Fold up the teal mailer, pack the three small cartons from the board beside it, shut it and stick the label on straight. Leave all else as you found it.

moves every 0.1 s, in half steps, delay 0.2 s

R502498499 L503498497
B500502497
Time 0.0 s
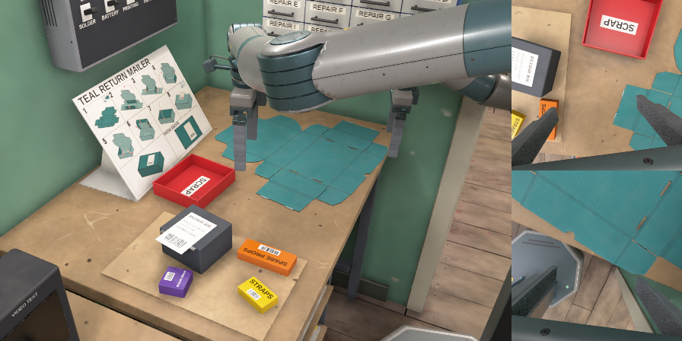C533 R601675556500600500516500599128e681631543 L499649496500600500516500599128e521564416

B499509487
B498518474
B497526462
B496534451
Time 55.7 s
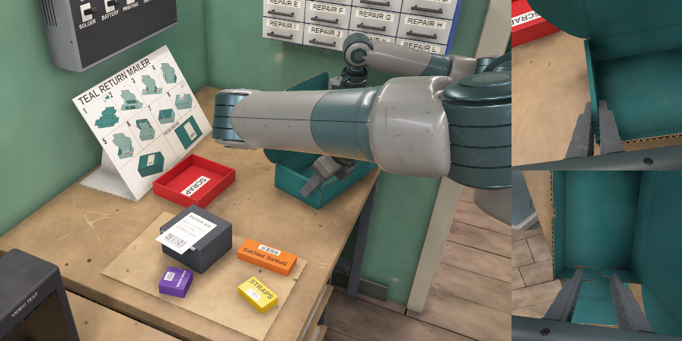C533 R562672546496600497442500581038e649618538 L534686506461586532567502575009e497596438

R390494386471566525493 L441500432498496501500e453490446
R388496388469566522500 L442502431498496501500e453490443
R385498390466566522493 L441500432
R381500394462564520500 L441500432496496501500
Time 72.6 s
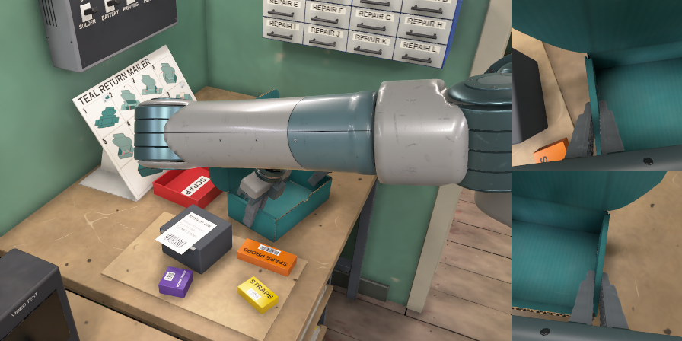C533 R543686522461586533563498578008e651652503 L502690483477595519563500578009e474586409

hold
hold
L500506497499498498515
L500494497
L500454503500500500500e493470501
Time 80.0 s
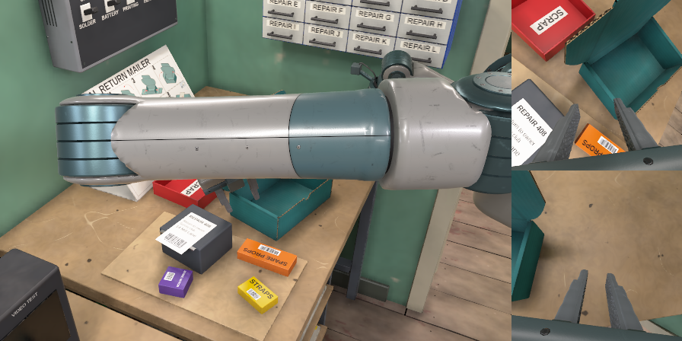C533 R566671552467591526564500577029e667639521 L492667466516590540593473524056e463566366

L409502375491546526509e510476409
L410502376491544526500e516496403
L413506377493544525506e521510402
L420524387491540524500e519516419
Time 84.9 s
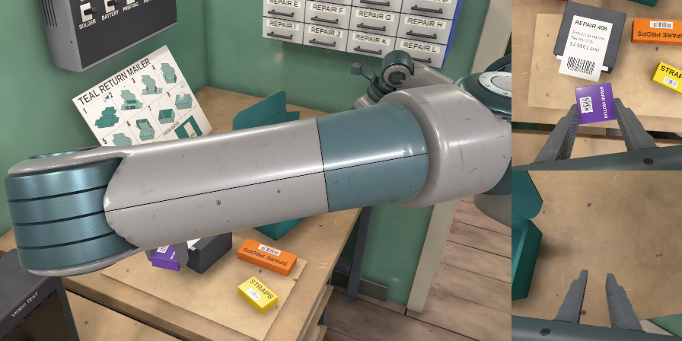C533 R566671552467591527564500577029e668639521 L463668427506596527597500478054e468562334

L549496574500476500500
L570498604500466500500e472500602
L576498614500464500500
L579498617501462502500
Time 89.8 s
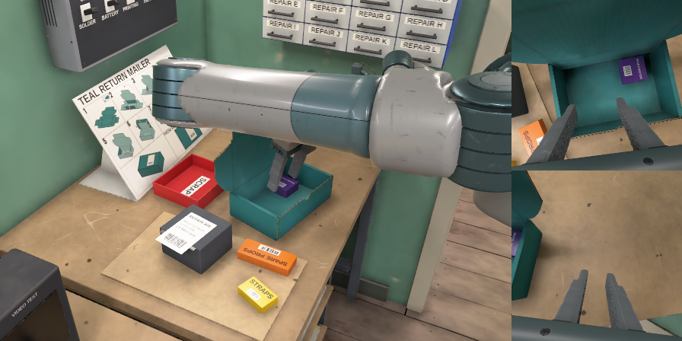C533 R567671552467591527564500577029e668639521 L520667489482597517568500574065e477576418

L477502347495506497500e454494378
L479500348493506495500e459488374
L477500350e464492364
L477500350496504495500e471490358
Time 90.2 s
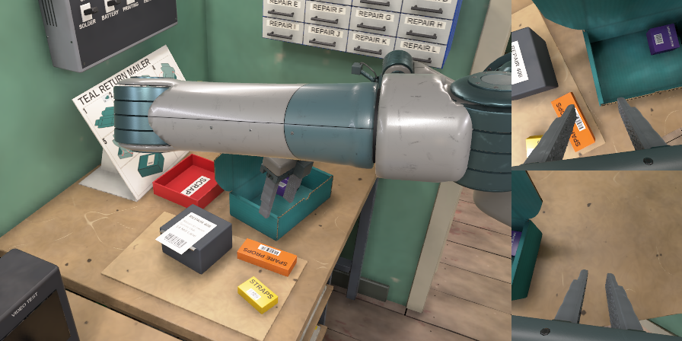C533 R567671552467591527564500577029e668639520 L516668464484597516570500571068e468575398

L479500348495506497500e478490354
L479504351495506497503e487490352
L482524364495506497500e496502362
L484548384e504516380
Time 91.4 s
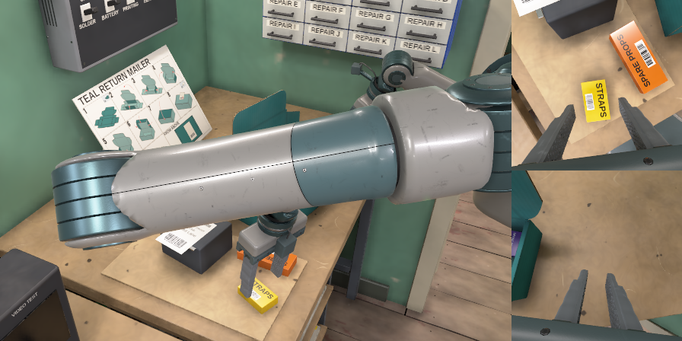C533 R567671552467591527564500577029e667639521 L509680425488598513573500568071e465579359

L501526502
L501552502
L503564500
L502554499
L502534499
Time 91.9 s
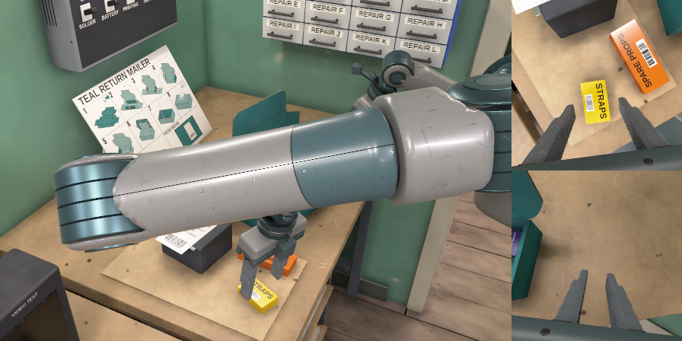C533 R567671552467591527564500577029e667639521 L509687425488598513573500568071e466583361

hold
hold
L502500499500500500482
hold
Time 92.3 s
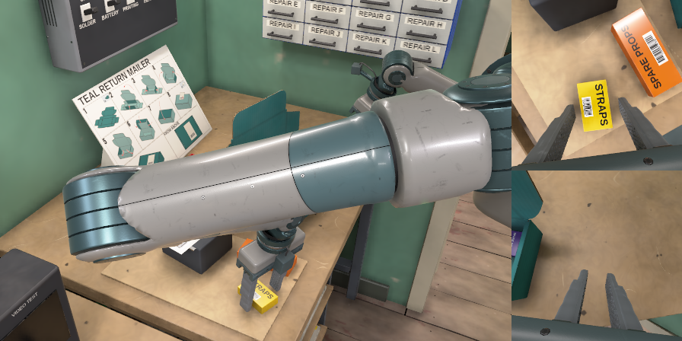C533 R567671552467591527564500577029e667639521 L509691425488598513573500568071e466586361

hold
hold
L502498499500500500480
hold
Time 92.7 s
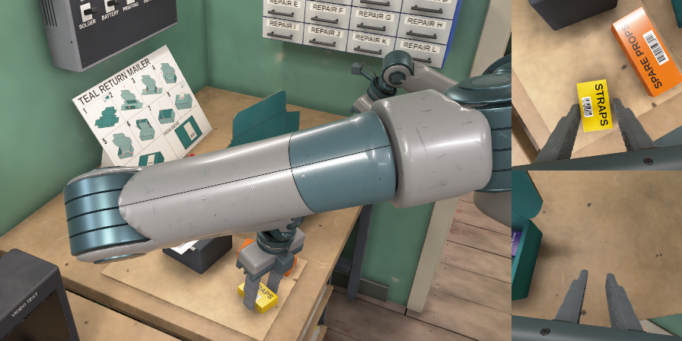C533 R567671552467591527564500577029e667639521 L509691425488598513573500568053e466586361

hold
hold
L503492500
L503462500e493472501
L503426500
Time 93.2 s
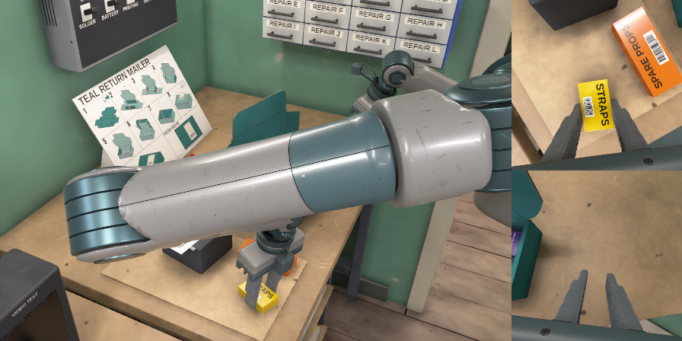C533 R567671552467591527564500577029e667639521 L509691425488599513573500568044e466586361

L502398499
L502392499
L502404499
L502424499e493452492
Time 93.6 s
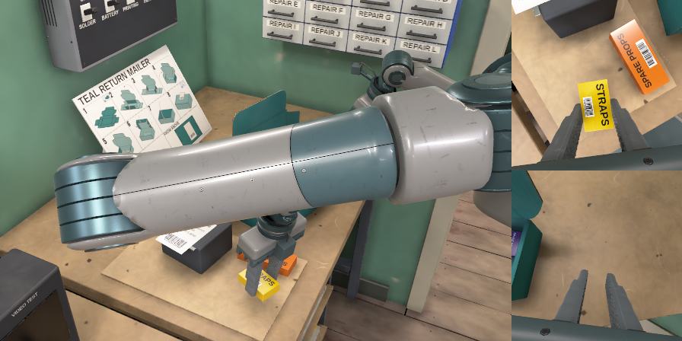C533 R567671552467591527564500577029e668639521 L509678425488598513573500568044e465578359

L502452499
L502474499
hold
hold
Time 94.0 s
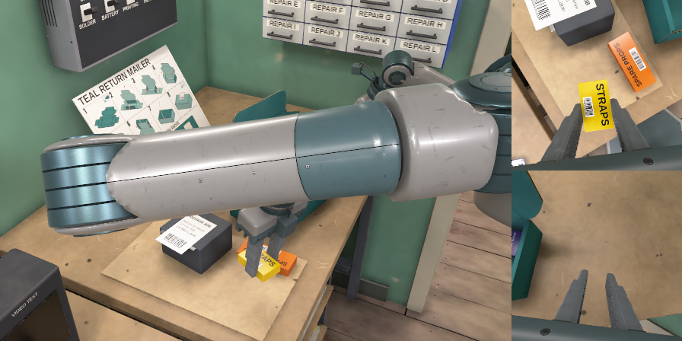C533 R567671552467591527564500577029e668639521 L509668425488598513573500568044e464572357

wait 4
L502500499
hold
hold
hold
L512498540
L520498584500496500500
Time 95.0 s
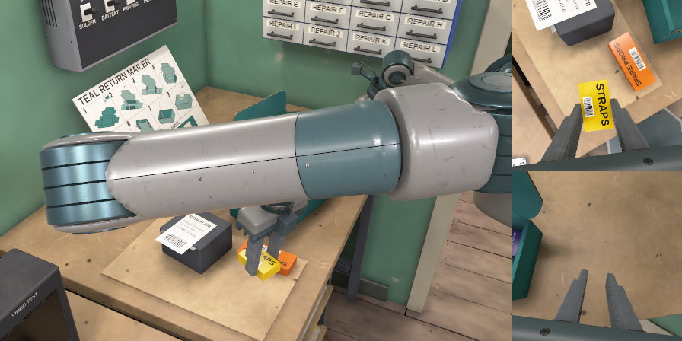C533 R567671552467591527564500577029e668639521 L509668425488599513573500568044e464572357

L526498621500494500500
L528498635500494500500e507508654
L529496637502494499500e516504648
L531496635503494500500e522506640
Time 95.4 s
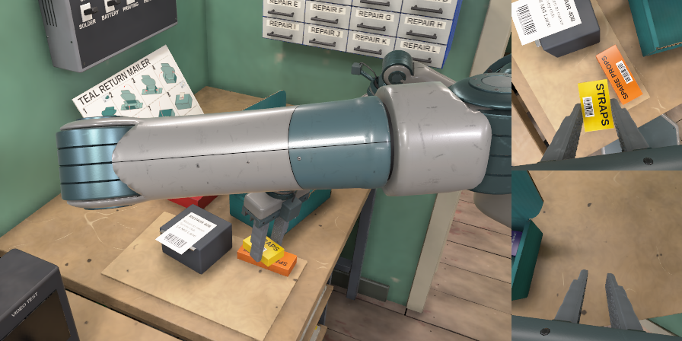C533 R566671552467591527564500577029e667639521 L512668443488599512571500570044e464574376

L529496634503494500500e529504637
L529498634503494500500
L528498635503494500500
L528498635500494500500
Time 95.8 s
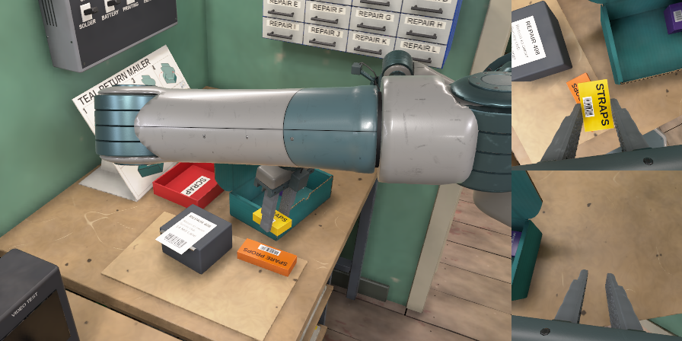C533 R567671552467591527564500577029e668639521 L517668465488599512569500573044e468574398

L529496634500494500500
L529498634501494502500e554508610
L529502634503494500500e560508607
L527512625503494500500
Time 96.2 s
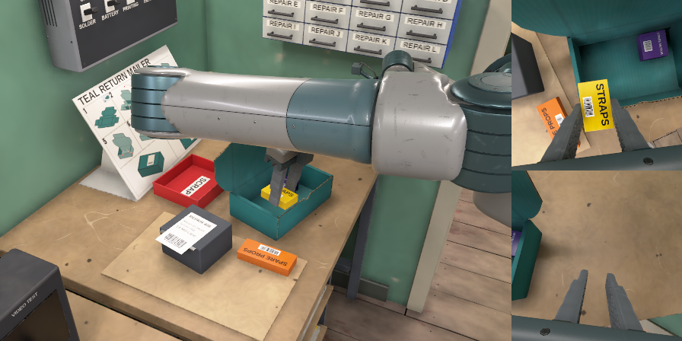C533 R567671552467591527564500577029e668639521 L521668485487599510566501575044e476576417

L519528592
L511546555
L504564520
L501576504
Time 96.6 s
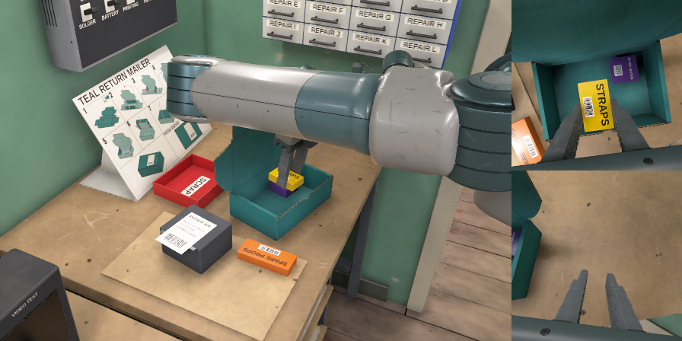C533 R567671552467591527564500577029e668639520 L525672502487599510564501577044e485579431

L500580497e518550505
L500580497e518546505
L500570497
L500556497
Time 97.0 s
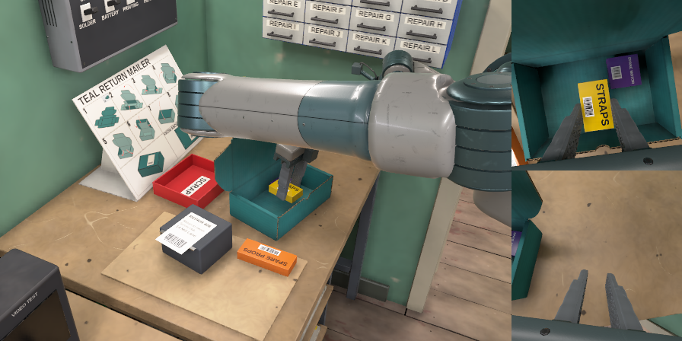C533 R567671552467591527564500577029e668639521 L525687503487599511564500577044e488587432

L500532497
L500514497
hold
hold
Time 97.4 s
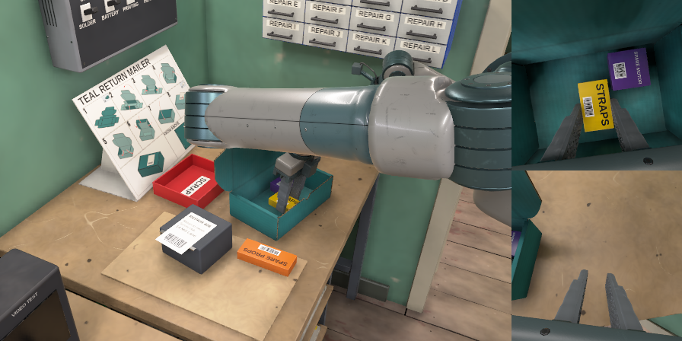C533 R567671552467591527564500577029e668639521 L525692503487598511564500577044e489591432

hold
L500502497500500500510
L500502497500500500508
hold
hold
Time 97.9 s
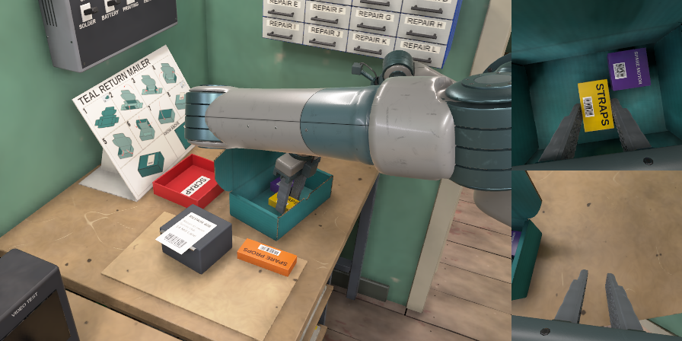C533 R567671552467591527564500577029e668639521 L525693503487599511564500577052e489591432

L500474497
L500434497
L499396496
L498376489500498500500e472424493
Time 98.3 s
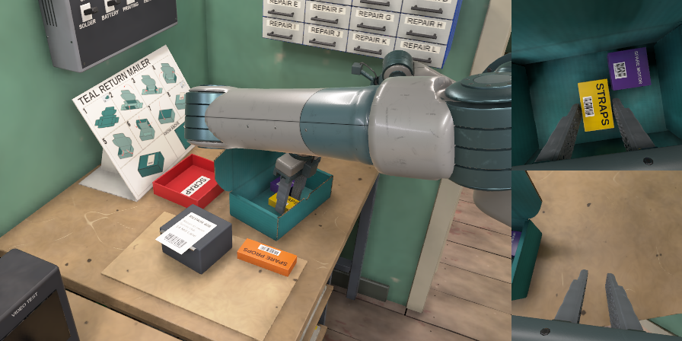C533 R567671552467591527564500577029e668639521 L525690503487598511564500577052e488590431

L494386466500494500506e466426479
L485412434500490500500
L477446401501486502505
L471472379501482502500
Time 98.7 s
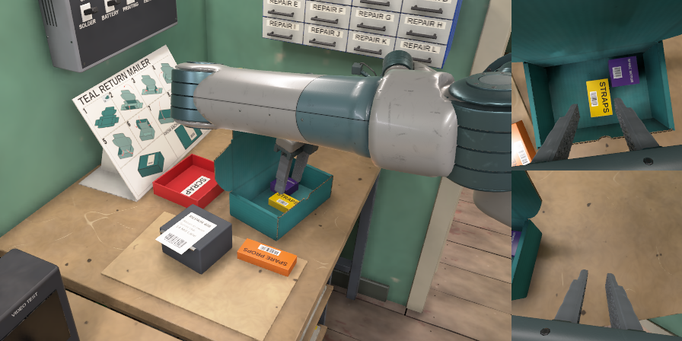C533 R567671552467591527564500577029e668639521 L524671499486598511562500578058e483578428

L469488370501480502505
L470496369500480503500e452498403
L471500366500480503505e458496404
L472500368500480503500
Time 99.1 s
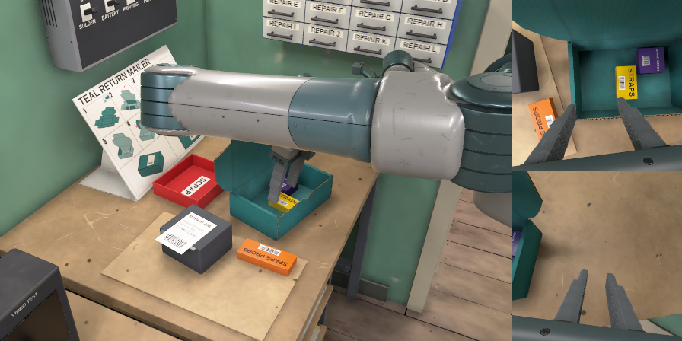C533 R567671552467591527564500577029e668639521 L519668479484598511554499584068e474577413

L473514375498482501504
L477538392498484501500
L483560419
L490570453500494500500
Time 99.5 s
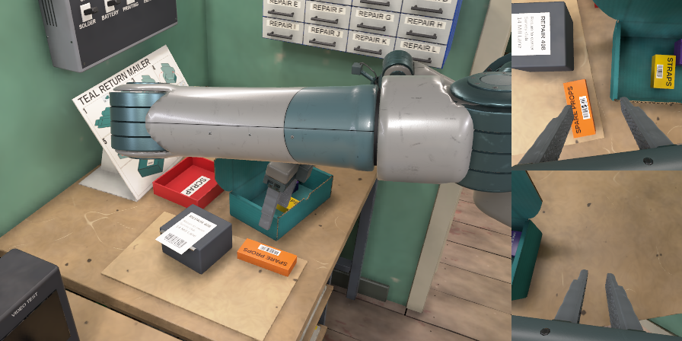C533 R567671552467591527564500577029e668639521 L514670459482598510545500589077e468578397

L497558479
hold
L500514497
L502504499
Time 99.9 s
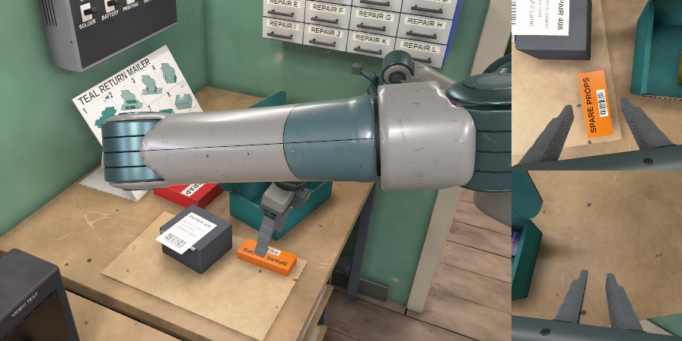C533 R567671552467591527564500577029e668639521 L513680454482598509543500590077e468584392

hold
hold
L502526499e505510509
L502550499
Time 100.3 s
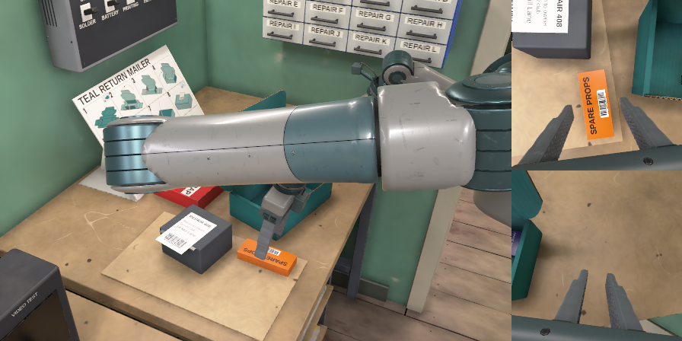C533 R567671552467591527564500577029e668639521 L513681454482598509543500590077e468585392

L500562497
L499554498
L500534497
hold
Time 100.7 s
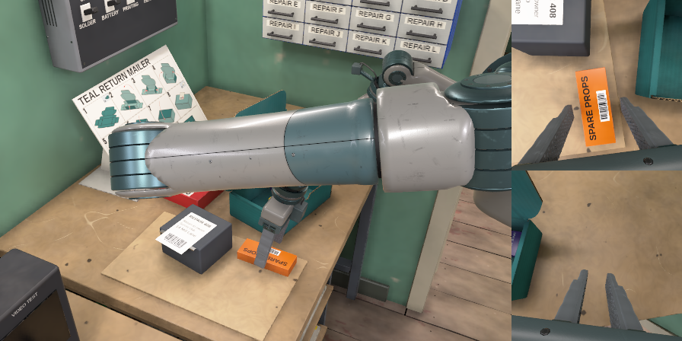C533 R567671552467591527564500577029e668639521 L513689454482598509543500590077e470589393

L502504499
L502500499498500501482
hold
hold
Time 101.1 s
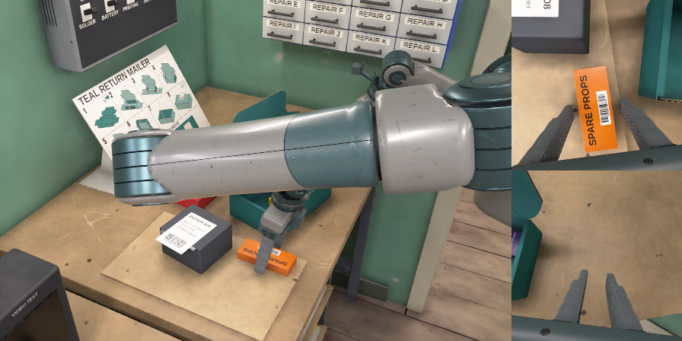C533 R567671552467591527564500577029e668639521 L513691454482598509543500590060e470591393

hold
hold
L502498499502500499480
hold
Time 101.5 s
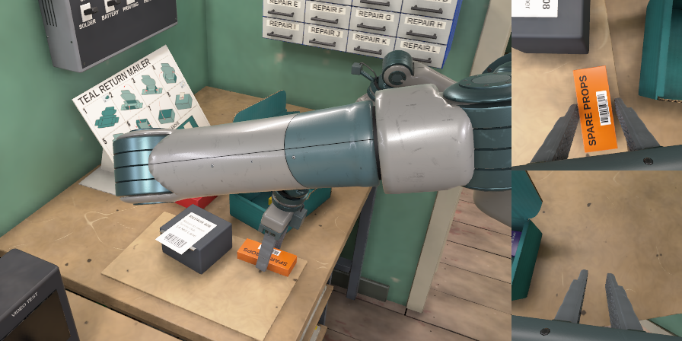C533 R567671552467591527564500577029e668639521 L513691454481598508543501590049e470591393

hold
hold
L500480497
L500446497e491464502
